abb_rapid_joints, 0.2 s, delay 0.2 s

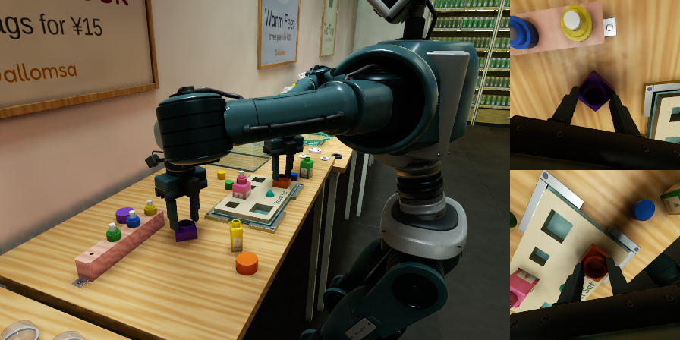R joints 84 26 -99 120 -101 82 -52, 331 -46 907, 1 1 -100, -55 -84 -1, 35. L joints 88 60 -104 107 -96 76 -146, 430 289 892, -1 1 -100, -23 -97 -1, 48. Torso joints 416. Base. Camera -37 808 1283, 44 -82 -36, -88 -48 1
T_ROB_R: MoveAbsJ [84.3,25.7,-99.4,119.6,-100.9,81.7,-51.5], vmax, fine, tool0;
T_ROB_R: g_MoveTo 34.9;
T_ROB_L: MoveAbsJ [88.0,59.7,-104.4,106.6,-96.0,75.6,-145.6], vmax, fine, tool0;
T_ROB_L: g_MoveTo 48.1;
Set_torso [415.9];
Set_base [0.0,0.0,0.0];

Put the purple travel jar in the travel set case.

T_ROB_R: MoveAbsJ [83.4,25.6,-100.3,119.2,-102.2,81.0,-51.6], vmax, fine, tool0;
T_ROB_R: g_MoveTo 30.6;
T_ROB_L: MoveAbsJ [87.4,59.6,-104.5,106.3,-96.4,75.1,-145.6], vmax, fine, tool0;
T_ROB_L: g_MoveTo 30.1;
